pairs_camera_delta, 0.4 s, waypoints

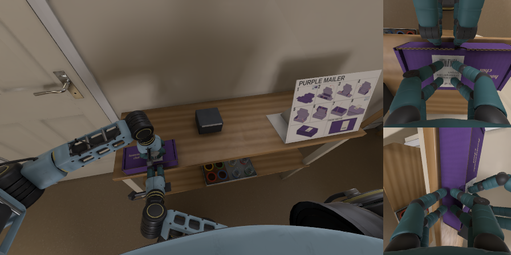R -144 182 608, -17 -33 93, -11 -93 -36, 5, tips 19 -8 131, 19 13 131, -19 14 131, -19 -7 131. L -157 107 617, -2 51 86, -98 17 -12, 14, tips 19 16 130, 19 -14 130, -19 -15 131, -19 15 131. Base. Head -12 53. Camera 1423, 0 -61 -80

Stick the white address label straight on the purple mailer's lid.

R: position x=-1 y=-3 z=+2 rotation rx=+0.6 ry=-0.2 rz=+0.2 grip=+8 thumb thumb_x=+0 thumb_y=+0 thumb_z=+0 index index_x=+0 index_y=+8 index_z=+3 middle middle_x=+0 middle_y=+9 middle_z=+2 ring ring_x=+0 ring_y=+0 ring_z=+0 | L: position x=+0 y=+6 z=+4 rotation rx=-0.1 ry=-0.1 rz=+0.4 grip=-14 thumb thumb_x=+0 thumb_y=-7 thumb_z=-2 index index_x=+0 index_y=+13 index_z=-4 middle middle_x=+0 middle_y=+13 middle_z=-5 ring ring_x=+0 ring_y=-13 ring_z=-5 | base forward=+0 left=+0 turn_left=+0.0
